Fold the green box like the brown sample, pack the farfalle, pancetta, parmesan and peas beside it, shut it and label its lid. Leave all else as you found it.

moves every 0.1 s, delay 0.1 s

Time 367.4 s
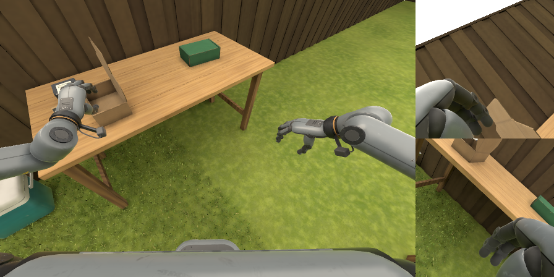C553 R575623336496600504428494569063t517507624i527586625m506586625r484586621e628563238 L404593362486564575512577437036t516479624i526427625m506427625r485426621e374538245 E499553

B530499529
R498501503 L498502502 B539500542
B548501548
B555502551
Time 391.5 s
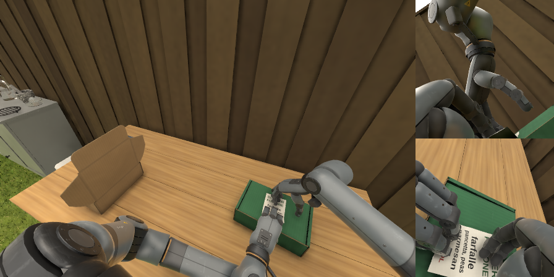C536 R574641339513598485438520576060t517507624i527583625m506584624r484586621e607593243 L559641328545550574474587457000t517460623i524448624m506448622r487450620e446620302 E530536

R500506499
Ri500504500m500503501
Ri500505500 L500499500t500491497i500507497m500503498
Ri501506500m500504501 L500497500499500501500t500497499i500502499m500501499r500501500
L500496501498500502500t500501500i500499500m500499500r500499500
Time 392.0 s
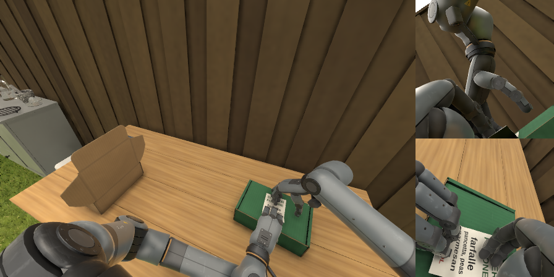C536 R574641339512598485438519576060t517507624i527583625m506584624r484586621e607593243 L559640328544551574474586457000t517461623i524448624m506448622r487450620e446620302 E530536

Ri501507500m500505501 L500495501497500501500t500501500i500498500m500498500r500498500e500498503
L500495501497500501500t500499499i500499500m500499500r500499500
Ri501508500m500505501 L501495501497500502500t500499499i500499500m500499500r500499500
Rm500506501 L501495501496500502500t500500499i500498500m500498500r500497500
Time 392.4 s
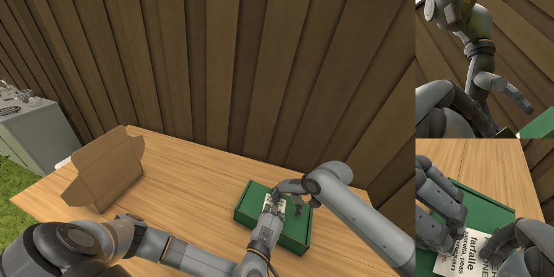C536 R574641338513598485438519576060t517507624i527583625m506585624r484586621e607593243 L560639329543555572471584453001t517464623i524447624m506447622r487448620e446619303 E530536

Ri501509500 L500494501492500505500t500507500i501489501m500490502r499492500
L500494501487499508500t500503500i501494501m500495502r499492501
Ri501509500 L501495502484499509500t500508500i501491501m500491502r499491500
Ri501509500m500506502 L501495502483500509500t500503499i500497500m500497501r499494501e502500500
